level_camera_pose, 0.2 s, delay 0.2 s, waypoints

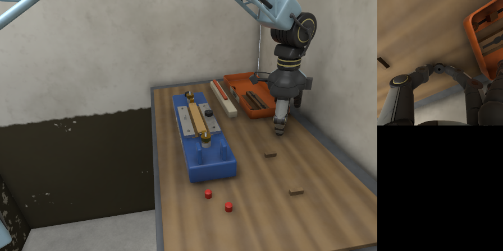R 253 418 692, 0 100 0, 43 0 90, 23, tips 0 -26 177, 30 124 157, 0 20 178, -30 125 157. Camera 455, -4 50 86, 100 7 0
R563605423500600500543500590023t500500500i500500500m500500500r500500500

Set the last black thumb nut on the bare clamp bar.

R563604423501600500544499590005t500512496i500489509m500486495r500489509
